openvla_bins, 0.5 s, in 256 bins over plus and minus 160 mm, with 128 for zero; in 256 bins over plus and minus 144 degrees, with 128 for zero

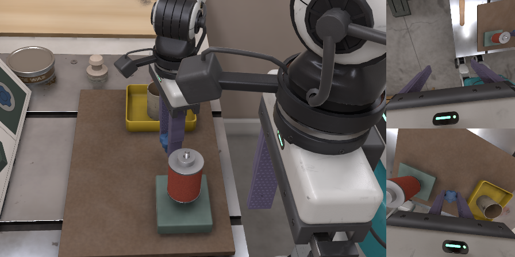R -42 26 896, -7 74 67, -35 -65 68, 36. L 74 118 442, -7 73 68, -9 -68 73, 128. Base. Camera 685, 7 -73 -68

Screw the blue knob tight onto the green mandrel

144 109 40 130 107 108 0 128 128 128 128 128 128 255 128 128 128
